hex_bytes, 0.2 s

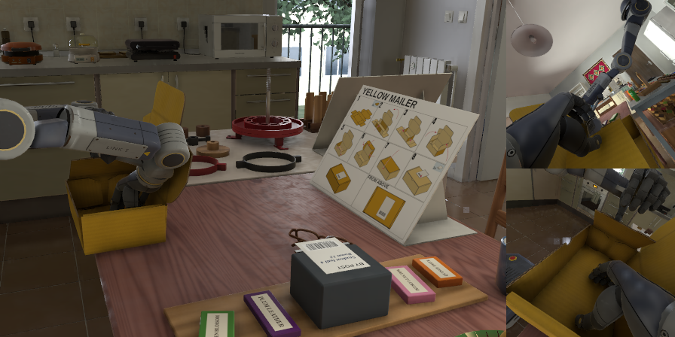R -272 450 1043, -24 97 -10, -49 -3 87, 72, tips 15 3 124, 21 90 126, 4 90 125, -13 93 122, -27 92 108. L -344 311 1142, 35 59 -73, -26 81 53, 36, tips 15 -22 124, 21 -73 125, 4 -73 125, -13 -73 122, -28 -75 109. Base. Camera 1219, 0 30 96, 100 -1 0

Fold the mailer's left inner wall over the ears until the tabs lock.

8008008008008008003ED80080080080080080080080080080080080080080080080288585F6E07FF80DA387FB812807800800800800800800800800800800800800800800800
